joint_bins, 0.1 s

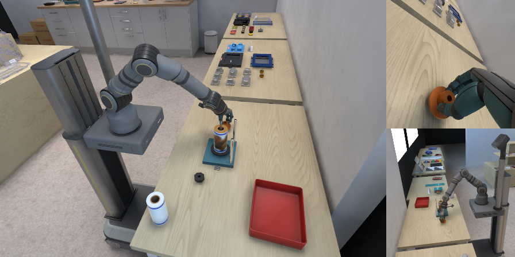R joints 17 41 34 105 26 16 -76, 501 171 34, 0 0 -100, 55 84 0, 22, tips 13 21 104, 17 55 105, 3 55 105. Torso joints 580. Base. Camera 590 -702 708, -22 75 -63, 97 23 -6

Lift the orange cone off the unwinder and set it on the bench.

128 128 128 128 128 128 128 27 128 122 129 128 133 129 128 130 129 128 128 128 128
